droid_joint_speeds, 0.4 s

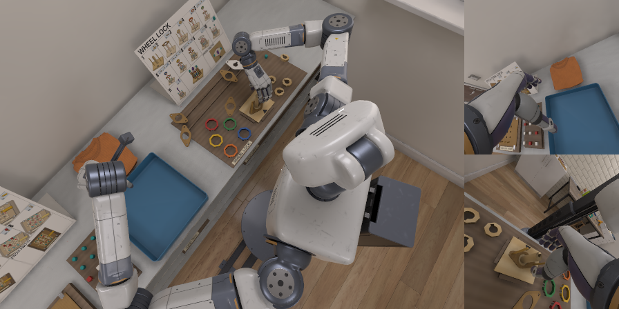R joints 24 83 -35 108 111 -105 -138, 311 -414 957, 4 12 -99, -93 36 1, 55, tips 15 12 124, 21 83 126, 4 82 126, -12 82 122, -27 84 110. L joints 87 37 -62 104 60 -98 57, 587 145 1183, 0 0 -100, -100 0 0, 96, tips 15 12 123, 21 -106 124, 4 -106 125, -13 -107 122, -28 -104 102. Torso joints 741. Base. Camera 176 182 1880, 15 -30 -94, -94 -35 -3

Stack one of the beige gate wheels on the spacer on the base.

[-0.19, 0.69, -0.26, -0.16, 0.80, 0.88, 0.37, 0.45, 0.000, -0.008, 0.000, 0.000, -0.007, 0.000, 0.000, -0.005, 0.000, 0.000, 0.000, 0.000, 0.000, 0.000, 0.000, 0.00, 0.00, 0.00, 0.00, 0.00, 0.00, 0.00, 0.00, 0.000, 0.000, 0.000, 0.000, 0.000, 0.000, 0.000, 0.000, 0.000, 0.000, 0.000, 0.000, 0.000, 0.000, 0.000, 0.000, 0.000, 0.000, 0.000]
